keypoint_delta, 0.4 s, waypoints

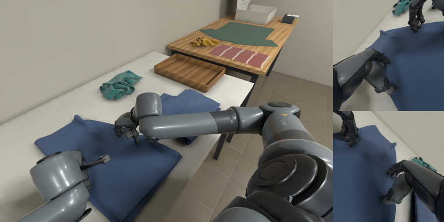R -146 497 399, 0 100 0, -82 0 57, 69, tips 16 4 124, 27 90 125, 6 90 124, -16 90 121. L -262 498 248, 0 100 0, 60 -1 -80, 69, tips 16 -4 123, 28 -90 125, 6 -90 125, -16 -90 121. Base. Head -35 42. Camera 1319, 0 67 74, 100 0 0

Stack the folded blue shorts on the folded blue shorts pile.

R500507500504500497496500502t501499500i500500500m500500500r500500500 L500505501503500496498501503t501501500i500500500m500499501r500500500 B500500500 E501500
